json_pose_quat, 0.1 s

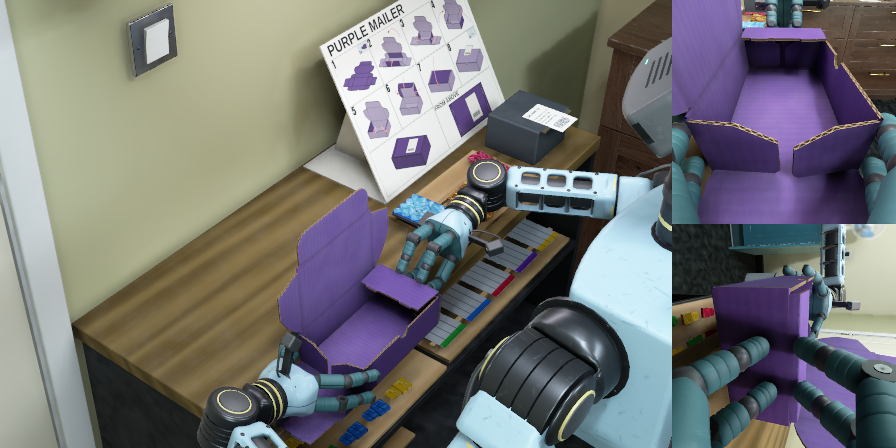R 463 -58 856, -11 96 -25, -2 25 97, 16, tips 19 -18 130, 19 14 129, -19 14 128, -19 -13 128. L 444 145 827, 8 -95 -29, -100 -9 1, 112, tips 19 69 130, 19 -69 130, -19 -69 129, -19 69 130. Base. Camera -275 907 1879, 54 -58 -61, -73 -69 1
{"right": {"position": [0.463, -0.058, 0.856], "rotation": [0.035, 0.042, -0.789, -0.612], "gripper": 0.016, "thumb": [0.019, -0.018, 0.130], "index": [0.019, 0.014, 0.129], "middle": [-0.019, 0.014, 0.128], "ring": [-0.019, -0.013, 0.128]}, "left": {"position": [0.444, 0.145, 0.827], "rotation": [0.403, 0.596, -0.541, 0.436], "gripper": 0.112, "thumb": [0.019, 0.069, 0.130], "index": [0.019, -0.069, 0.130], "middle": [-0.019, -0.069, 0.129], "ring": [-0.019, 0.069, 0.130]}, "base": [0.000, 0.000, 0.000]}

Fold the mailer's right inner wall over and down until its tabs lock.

{"right": {"position": [0.462, -0.056, 0.852], "rotation": [0.033, 0.043, -0.818, -0.572], "gripper": 0.000, "thumb": [0.019, -0.003, 0.124], "index": [0.019, -0.009, 0.118], "middle": [-0.019, -0.008, 0.118], "ring": [-0.019, 0.008, 0.118]}, "left": {"position": [0.444, 0.145, 0.828], "gripper": 0.107, "thumb": [0.019, 0.066, 0.131], "index": [0.019, -0.063, 0.131], "middle": [-0.019, -0.070, 0.129], "ring": [-0.019, 0.068, 0.130]}}
